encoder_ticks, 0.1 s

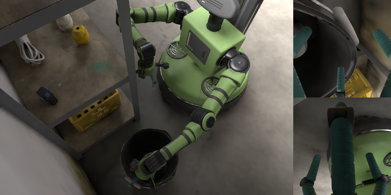R joints 100 24 -81 105 -77 100 -97, 411 -42 371, 0 0 -100, 0 -100 0, 102. L joints 76 21 -36 30 48 -75 -75, 727 309 258, 42 -11 -90, 88 31 37, 102. Torso joints 29. Camera 759 460 1406, -25 -36 -90, -81 58 -1
3191,2320,1130,3246,1172,3190,949,102,2909,2288,1636,2393,2596,1193,1192,102,29

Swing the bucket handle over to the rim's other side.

3191,2321,1130,3247,1172,3189,949,102,2871,2273,1631,2362,2582,1254,1185,102,29
